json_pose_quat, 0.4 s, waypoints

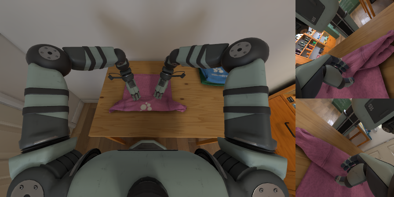R 445 -83 38, 0 0 -100, -87 49 -1, 27, tips 13 20 104, 18 59 106, 4 59 105, -11 60 102. L 435 90 37, -1 0 -100, 85 52 -1, 27, tips 12 -20 105, 18 -59 106, 4 -59 105, -10 -60 102. Base. Head 0 60. Camera 122 0 562, 49 0 -87, 0 -100 0
{"right": {"position": [0.445, -0.083, 0.038], "rotation": [0.001, -0.503, 0.864, -0.002], "gripper": 0.027, "thumb": [0.013, 0.020, 0.104], "index": [0.018, 0.059, 0.106], "middle": [0.004, 0.059, 0.105], "ring": [-0.011, 0.060, 0.102]}, "left": {"position": [0.435, 0.090, 0.037], "rotation": [0.003, -0.489, -0.872, 0.003], "gripper": 0.027, "thumb": [0.012, -0.020, 0.105], "index": [0.018, -0.059, 0.106], "middle": [0.004, -0.059, 0.105], "ring": [-0.010, -0.060, 0.102]}, "base": [0.000, 0.000, 0.000], "head": [0.001, 1.049]}

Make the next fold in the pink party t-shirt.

{"right": {"position": [0.445, -0.082, 0.021], "rotation": [0.000, -0.502, 0.865, -0.001], "thumb": [0.013, 0.019, 0.104]}, "left": {"position": [0.435, 0.089, 0.019]}}
